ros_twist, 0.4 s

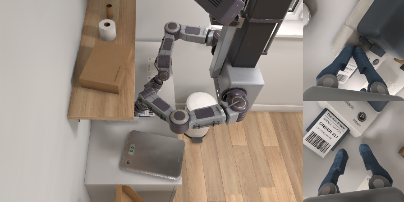R 425 -44 941, 49 20 -85, 77 -55 32, 21. L 492 63 927, 29 -22 -93, 36 -88 32, 0. Base. Camera 487 954 2253, -5 -59 -80, -100 2 5

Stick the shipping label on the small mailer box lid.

right_twist: {linear: {x: -0.100, y: -0.028, z: -0.017}, angular: {x: -0.21, y: -0.50, z: 0.46}}
right_gripper: {position: 0.021}
left_twist: {linear: {x: 0.000, y: 0.000, z: 0.000}, angular: {x: 0.00, y: 0.00, z: 0.00}}
left_gripper: {position: 0.000}
cmd_vel: {linear: {x: 0.000, y: 0.000}, angular: {z: 0.000}}
